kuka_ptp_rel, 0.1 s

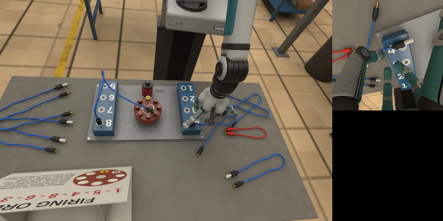R joints -8 32 110 0 38 166, 554 68 949, -1 0 -100, -93 -37 1, 27, tips 0 -21 147, 113 -36 129, 13 17 147, -13 17 147, -113 -36 129. Torso joints 755. Base. Camera 926 -144 1537, -54 9 -84, -2 99 12

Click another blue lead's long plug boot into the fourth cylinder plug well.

PTP_REL {A1 0.52, A2 1.46, A3 -0.23, A4 0.00, A5 -1.24, A6 -0.53}
GRIP(27.2)
